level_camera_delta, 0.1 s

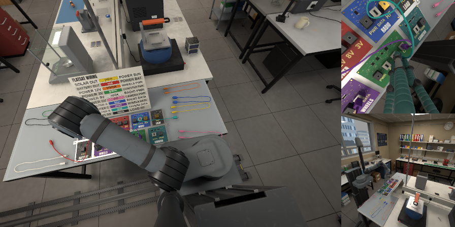R -242 762 244, 44 89 11, 87 -46 19, 22. Base. Camera 1706, 0 89 46, 100 0 0

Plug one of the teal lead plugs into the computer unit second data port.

R499501501500500499495 B500500500
